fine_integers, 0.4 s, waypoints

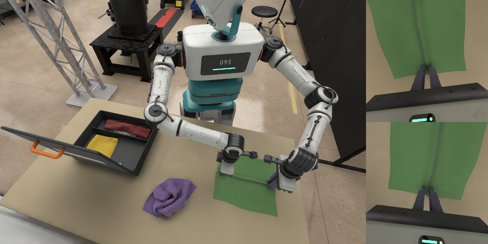R 477 -31 14, 0 0 -100, 93 -36 0, 14. L 559 170 14, 1 0 -100, -93 37 -1, 14. Base. Camera 746 -230 780, -61 4 -79, 10 99 -2
47747,-3083,1355,25913,17751,45,1364,55907,17016,1353,-17575,25973,-42,1380,0,0,0

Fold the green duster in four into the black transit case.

47810,-3156,1061,25985,17647,66,263,55902,17080,850,-17583,26001,90,275,3,0,4
